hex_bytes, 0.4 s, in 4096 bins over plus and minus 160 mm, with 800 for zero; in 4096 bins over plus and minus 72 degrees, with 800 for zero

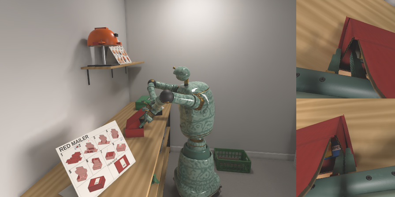R -94 570 1636, -69 72 -5, -3 4 100, 2. L -82 569 1426, -69 73 -3, -10 -6 99, 22. Base. Camera 668, -1 23 97, 100 3 0

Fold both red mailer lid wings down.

800800800800800800FFB75868657B7E26B47F1CC9800800800
